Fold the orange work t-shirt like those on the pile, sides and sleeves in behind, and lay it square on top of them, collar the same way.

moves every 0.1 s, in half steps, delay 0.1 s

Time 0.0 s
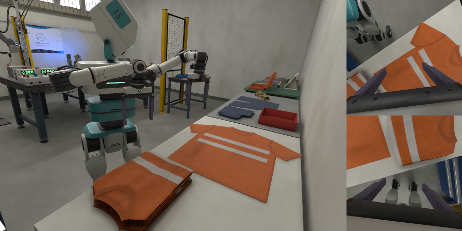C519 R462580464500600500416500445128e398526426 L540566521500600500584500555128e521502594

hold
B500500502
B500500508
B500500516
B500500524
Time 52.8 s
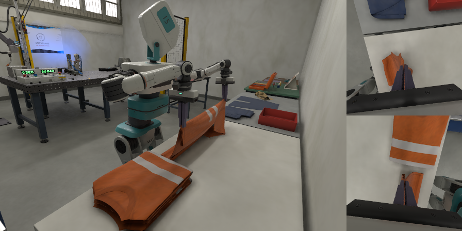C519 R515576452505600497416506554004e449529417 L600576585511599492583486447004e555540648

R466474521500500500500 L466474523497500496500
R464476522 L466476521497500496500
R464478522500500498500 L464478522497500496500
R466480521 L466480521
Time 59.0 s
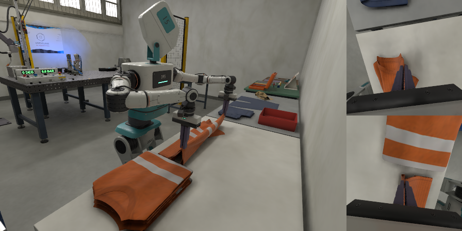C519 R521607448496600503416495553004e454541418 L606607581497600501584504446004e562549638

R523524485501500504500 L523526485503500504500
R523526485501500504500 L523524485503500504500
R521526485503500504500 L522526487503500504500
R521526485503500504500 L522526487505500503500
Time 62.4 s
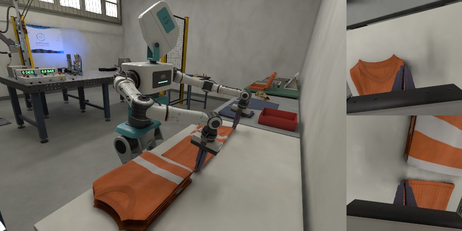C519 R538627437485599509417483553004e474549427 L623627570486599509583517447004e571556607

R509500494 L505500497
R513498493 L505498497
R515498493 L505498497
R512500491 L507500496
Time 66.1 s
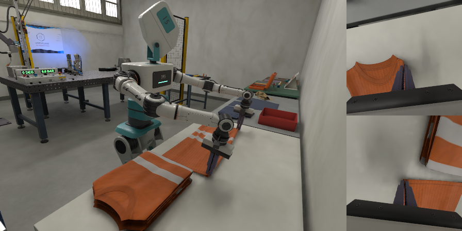C519 R550626429488599508416486553004e484549435 L630626566493600504584508446004e572555603

R502496500500500500538 L502496500500500500540
R502496500 L502496500
R502496500500500500504 L502496498500500500505
R502494498 L502494498
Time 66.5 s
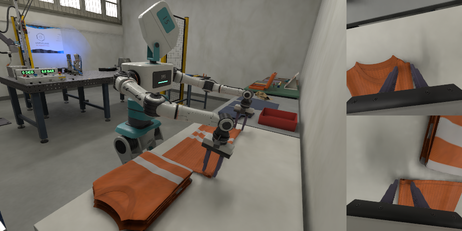C519 R551626429488599508416486553048e485548435 L630626566493600504584508446048e572554603

R502492498 L502492498
R502490500498500498500 L502490500
R500488500 L500486500500498498500
R500482500497500496500 L500482500499498496500
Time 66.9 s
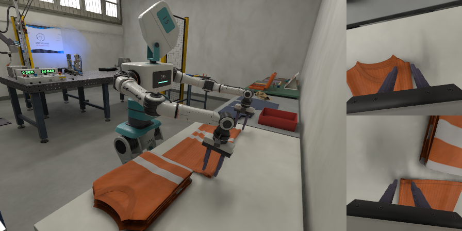C519 R551624429489599507416487553048e484547434 L631624565493600504584508446049e572554603

R500476500497498495504 L500478500499500496503e502486518
R500470500497498495500 L500470500497498496500
R500466500497498495506 L500466500497498496506
R498462498496498493500 L500462502497498496500
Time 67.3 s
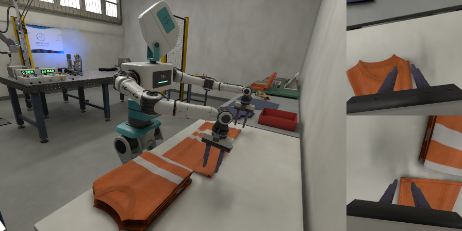C519 R551618429493600505415491552048e481544431 L631618565496600502585505447049e572551607

R500462500494496491507 L500462500497496495503
R500468500494494491500 L500466500497494495500
R500472502496492493500 L498474500497492496500
R500478502499486496500 L495478497498486498500
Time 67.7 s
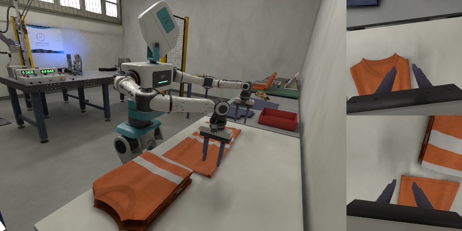C519 R551610429499600500413499549056e476541427 L631610565500600500587500450057e572549612

R501482504500480500505 L491480494500480500505
R501482506500478502500 L486482491500478500500
R504482507500476500500 L479484488500478500500
R504482511500476500500 L472484485500476500500
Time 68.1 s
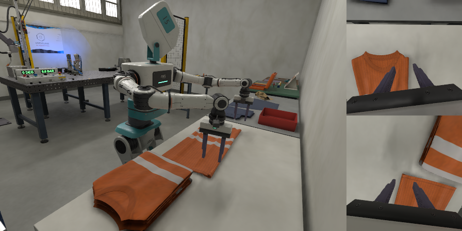C519 R551606430500600500407500536061e476539427 L628606564501600500593499464062e571548613

R503484514500478500504 L468484482500476500504
R505486515500478500500 L463486479500478502500
R505486515500478500500 L458486476500478502500
R506486517500478500500 L453486471500478500500
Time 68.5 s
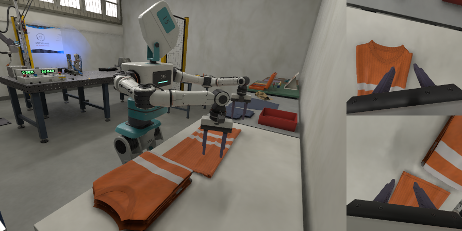C519 R552602433500600500402500519065e477538428 L621602559501600500598499481066e571549615

R506486519500478500505 L447488470500478500505
R509488523500478500500 L442488467498478502500
R509490525500478500500 L439490464498478502500
R507492525500478500500 L435492461500478500500e503496493
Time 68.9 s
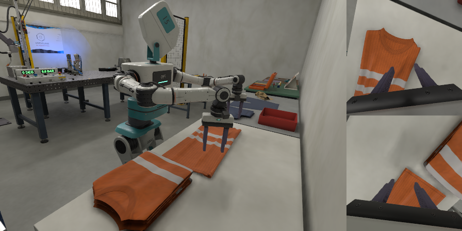C519 R554600438500600500400500502070e479536429 L608599552501600500600499498071e571551615

R507492525500478500504 L430490459500478500504e505486493
R508492529500478500500 L426490456500478502500e506478491
R510492531500478500500 L423494455498478502500e507478484
R510494531500478500500 L421496453498478502500e506490478
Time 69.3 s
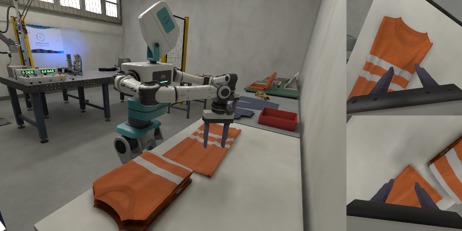C519 R556598444500600500401500485074e482536431 L593598543501600500599499515075e572547613

R510496531500480500504 L421496453500478502504e508486468
R510498527500482500500 L428496458500480502500e507488464
R509498525500484500500 L435496462500484502500e505496464
R506498521500486500500 L442500467498488502500e503498467
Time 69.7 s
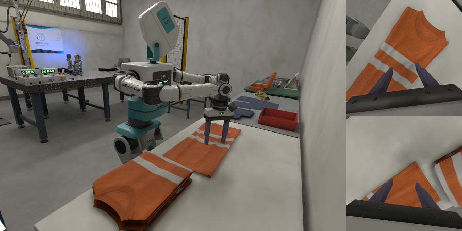C519 R558597450500600500405500470078e485535434 L576597533501600500595499530079e573545605

R506500517502488500500 L452500473498490500500e503492473
R505500513502492500500 L465498479500492500500e503490483
R504500509500496500500 L476500485500494500500e501490487
R501500506 L488502492e501494496
